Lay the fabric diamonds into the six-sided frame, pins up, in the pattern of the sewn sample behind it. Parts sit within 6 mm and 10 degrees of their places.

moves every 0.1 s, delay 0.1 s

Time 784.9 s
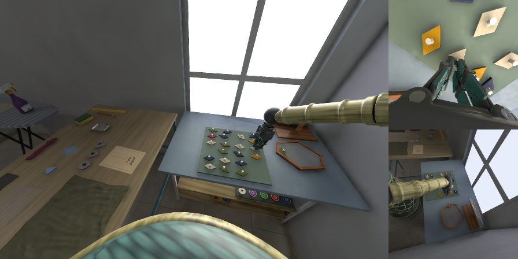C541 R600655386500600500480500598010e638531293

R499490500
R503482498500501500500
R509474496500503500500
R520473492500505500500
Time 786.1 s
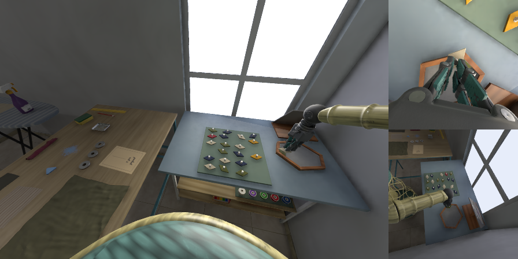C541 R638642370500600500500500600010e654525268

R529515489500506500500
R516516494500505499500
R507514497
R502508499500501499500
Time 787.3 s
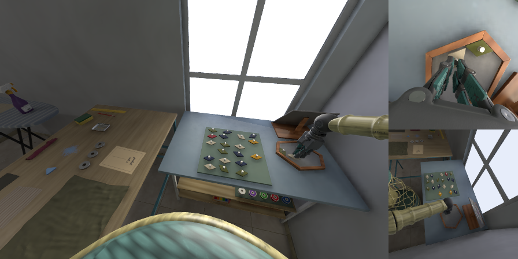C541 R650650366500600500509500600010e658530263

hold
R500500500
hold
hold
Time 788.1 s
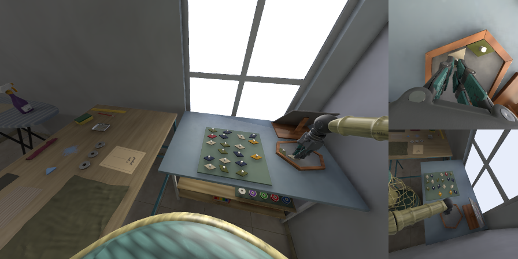C541 R650652366500600500509500600010e659531263

R498506500
R496504500
hold
R499500500500500500513
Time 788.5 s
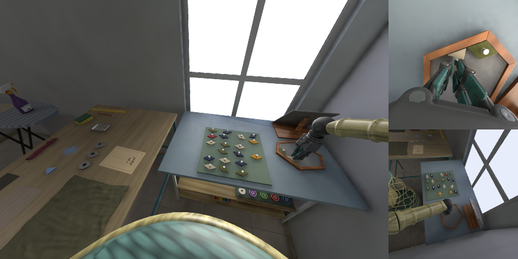C541 R650655366500600500509500600010e659532264

hold
hold
hold
R499499500
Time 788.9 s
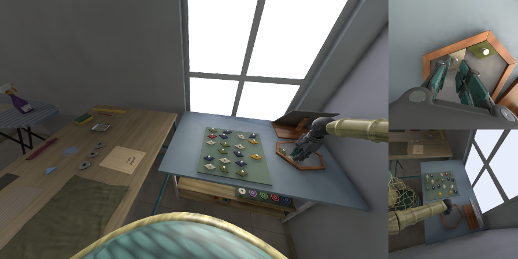C541 R650655366500600500509500600023e659532264

R499493500
R498486500
R491480501500503500500
R482477502500506500500
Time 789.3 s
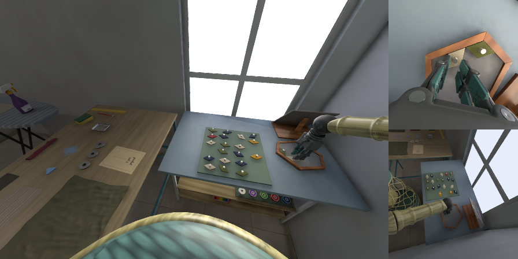C541 R649651366500600500509500600023e658531263

R467481503499507500500
R454488504499508500500e483481514
R448495505500509500500e480482519
R447498505500509500500e479485521
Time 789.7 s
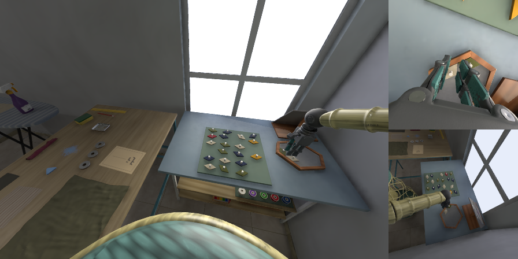C541 R633644367500600500521500598023e654523266

R448499505500508501500e478487522
R449499505500508501500
R448499505500509500500
R447499505500509500500
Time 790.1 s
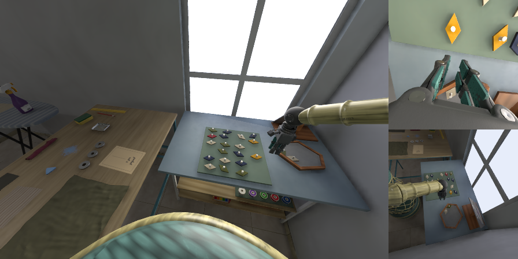C541 R610643369500600500534500594023e644516276

R448499505500508501500
R448500505500508501500e471490524
R449502504500509500500e468490525
R450504505500509500500e469493524
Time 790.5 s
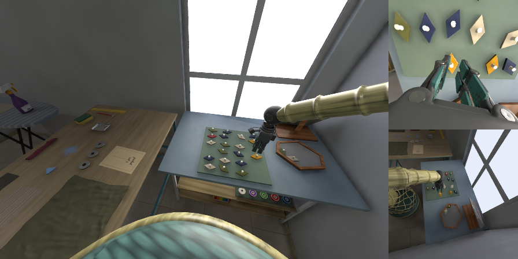C541 R587644372501600500546500589023e631511287

R459508504500508501500e473497521
R471511502500507501500
R484511501500505501500
R492509501
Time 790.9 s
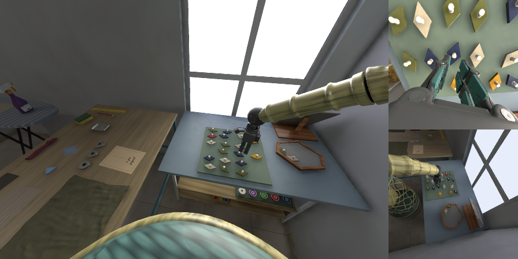C541 R571647373500600500556500583023e619509296

R497505500
R500502500500500500500
R500500500
hold
R501499499
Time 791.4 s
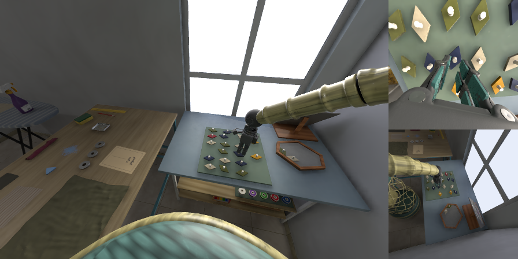C541 R570650373500600500557500582023e618510298

R501499499
R501502499
R501508499
R502512499
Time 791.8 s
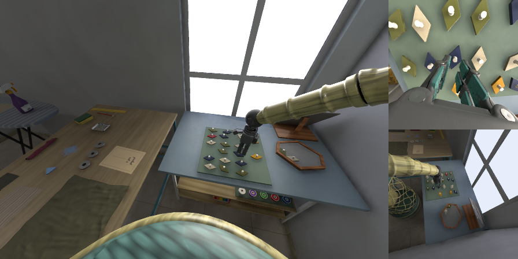C541 R570650373500600500557500582023e618510298

R501512500
R500509500
R500505500
R500502500
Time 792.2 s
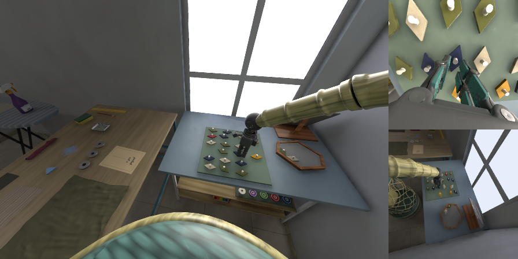C541 R571655373500600500557500582023e618513300

hold
R500500500500501500477
hold
hold
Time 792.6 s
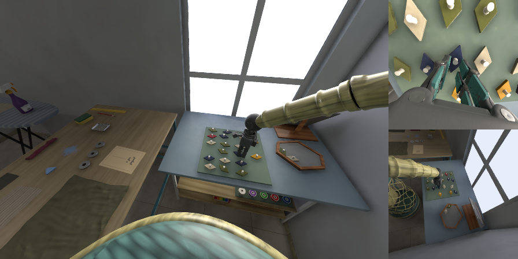C541 R571655373500600500558500582021e618514300

hold
R499499499
R499494499
R501487500500499500500
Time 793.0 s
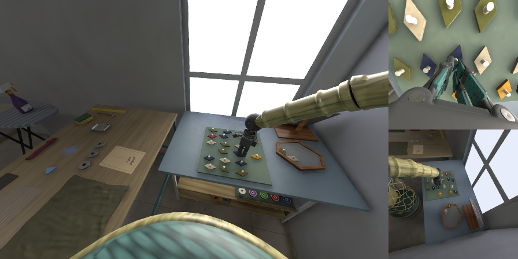C541 R571655373500600500558500582010e618513300

R505479501500494500500e506491489
R512475501500489500500e512491485
R525476502500486500500
R537480503500484500500
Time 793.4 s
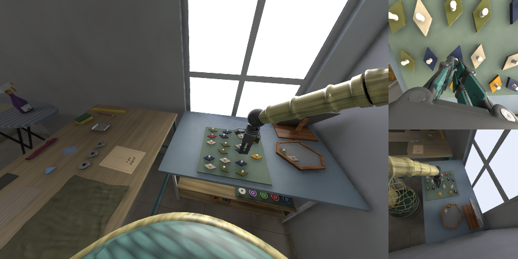C541 R574647373500600500550500586010e621510295

R545489503500483500500
R547495503500483500500
R547498503500483500500
R547500503500483499500e524514483
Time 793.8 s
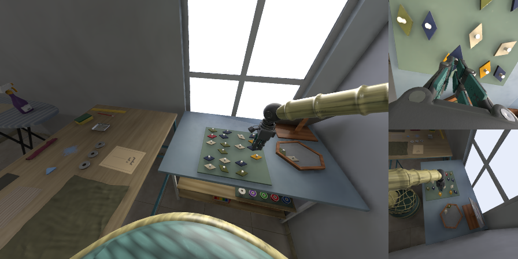C541 R592641374499600500527500596010e635515285

R547501502500483499500e521513484
R547500503500483499500e521514483
R547500503500482499500e520516484
R546501503500482500500e518515485
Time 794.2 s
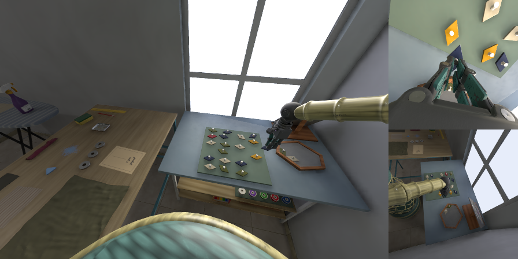C541 R613641375500600500501500600010e646521277

R546500503501483500500
R546501503501483499500
R544505503500483499500
R542509503500483499500
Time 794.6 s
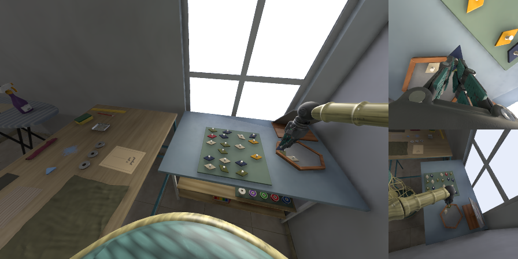C541 R634641377500600500474500596010e654529271

R533514503500484499500
R521516502501486500500
R510514501501490499500
R503510501500494499500
